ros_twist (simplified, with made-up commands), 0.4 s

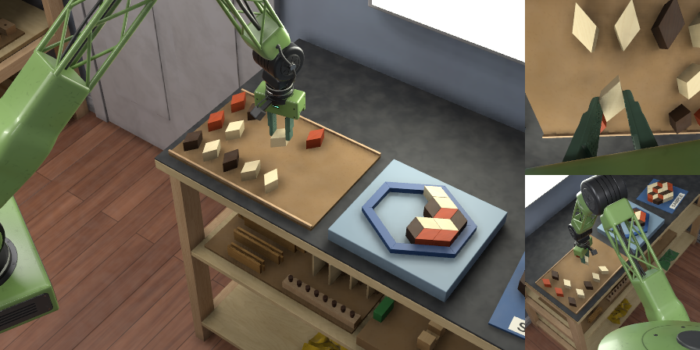R 819 113 82, 0 0 -100, -61 80 0, 31. Base. Camera 121 -1264 1485, 30 64 -70, 89 -46 -4

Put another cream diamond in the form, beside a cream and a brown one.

twist: {linear: {x: 0.085, y: -0.186, z: 0.044}, angular: {x: 0.00, y: 0.00, z: -0.73}}
gripper: {position: 0.021}
cmd_vel: {linear: {x: 0.000, y: 0.000}, angular: {z: 0.000}}
